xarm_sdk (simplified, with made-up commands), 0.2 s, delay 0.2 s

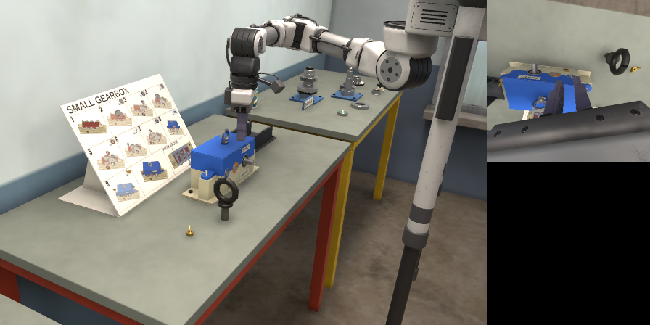R 561 243 178, 0 -1 -100, -35 94 0, 18. Base. Camera 72 1219 569, 40 -82 -40, -89 -46 5
arm.set_servo_cartesian([560.9, 243.5, 177.7, -179.8, -0.3, -159.8])
arm.set_gripper_position(140)
base.move(0.0, 0.0, 0.0)

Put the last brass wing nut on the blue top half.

arm.set_servo_cartesian([549.4, 342.0, 173.2, -180.3, -0.1, -116.9])
base.move(-0.2, 0.1, 0.0)
